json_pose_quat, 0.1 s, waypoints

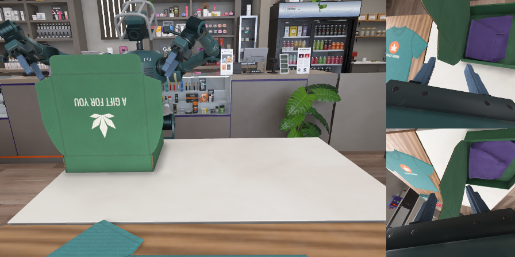R 645 -256 394, 32 55 -77, -91 -3 -40, 61. L 626 243 395, 35 -52 -78, -91 -2 -40, 60. Base. Camera 1586 385 472, -95 -5 -30, -4 100 -2
{"right": {"position": [0.645, -0.256, 0.394], "rotation": [0.331, -0.716, 0.612, 0.058], "gripper": 0.061}, "left": {"position": [0.626, 0.243, 0.395], "rotation": [0.046, 0.632, -0.699, 0.330], "gripper": 0.060}, "base": [0.000, 0.000, 0.000]}

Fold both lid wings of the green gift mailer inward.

{"right": {"position": [0.670, -0.255, 0.395], "rotation": [0.349, -0.712, 0.605, 0.069]}, "left": {"position": [0.652, 0.244, 0.398], "rotation": [0.054, 0.626, -0.696, 0.346]}}
